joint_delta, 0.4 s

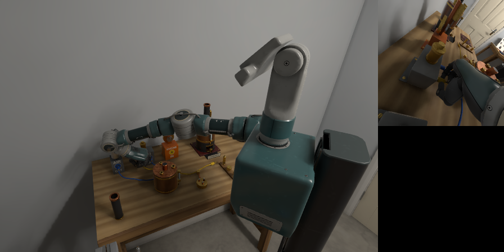R joints 84 -2 -106 35 -94 115 -11, 609 -80 34, 3 -12 -99, -67 -74 7, 0, tips 17 38 104, 18 59 108, 7 45 63, -11 43 56, -22 42 51. Torso joints 690. Base. Camera 18 494 701, 43 -76 -49, -87 -50 0

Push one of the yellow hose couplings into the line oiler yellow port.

R497494495470493495476501t505525482i507471478m500500500r500500500l501500500 B500500500
